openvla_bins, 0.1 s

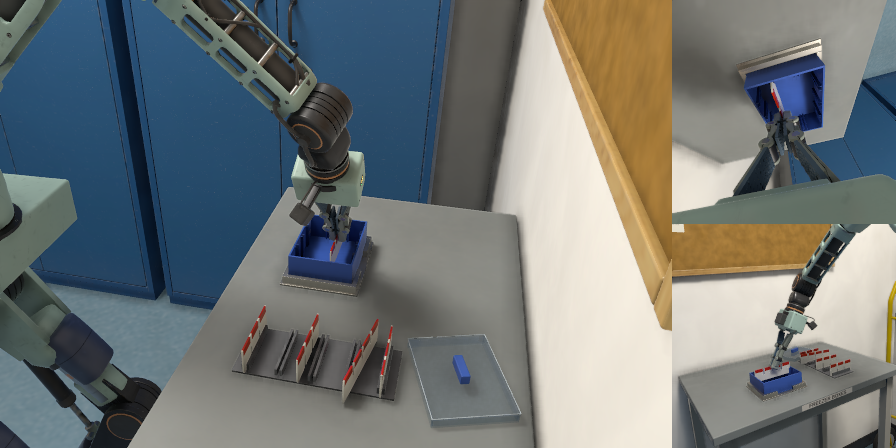R 4 10 1006, 9 52 85, -98 -13 18, 1. Base. Camera 608, 2 -85 -52

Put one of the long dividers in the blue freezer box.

128 130 129 128 128 128 0 128 128 128
